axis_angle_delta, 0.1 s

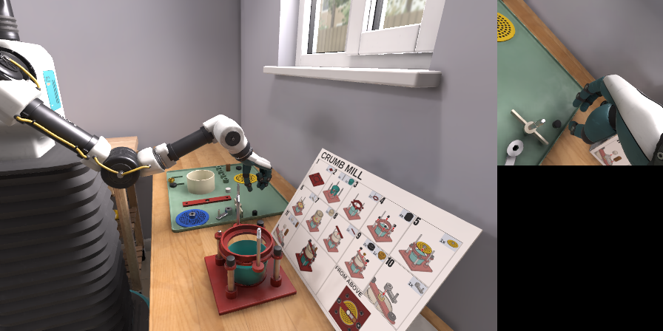R 638 -181 111, 0 0 -100, 97 25 0, 24, tips 15 27 124, 24 66 125, 6 66 125, -10 40 66, -21 39 59. Base. Camera 365 -925 490, 29 89 -36, 95 -31 1

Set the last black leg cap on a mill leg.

position: -0.1 0.0 -2.4; rotation: 0.01 -0.10 -0.99 0.1; gripper: 2.8; thumb: 0.0 -0.2 0.0; index: 0.0 0.2 0.0; middle: 0.0 0.2 0.0; ring: 0.0 0.0 0.0; little: 0.0 0.0 0.0
base: 0.0 0.0 0.0
